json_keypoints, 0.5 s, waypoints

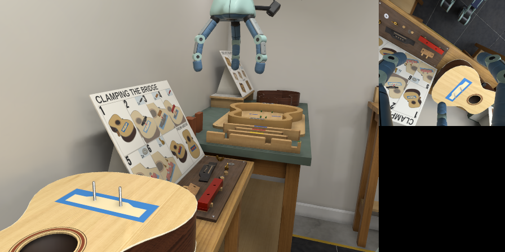R 363 2 329, 0 0 -100, -7 100 1, 123, tips 0 -70 147, 60 35 147, -60 35 147. Base. Camera 225 628 354, 33 -91 -24, -94 -35 2
{"arm": {"points": [363.7, 1.8, 449.2, 368.2, -68.9, 328.8, 358.3, 73.7, 329.6], "thumb": [0.0, -69.6, 146.9], "index": [60.1, 34.8, 147.1], "middle": [-60.0, 34.8, 147.1]}, "base": [0.0, 0.0, 0.000]}

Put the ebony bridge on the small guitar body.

{"arm": {"points": [403.8, -67.2, 377.9, 414.8, -119.4, 257.6, 391.5, -13.9, 258.2], "thumb": [0.0, -56.6, 146.8], "index": [41.7, 23.8, 146.9], "middle": [-41.6, 23.8, 146.9]}, "base": [-0.1, 0.0, 0.000]}
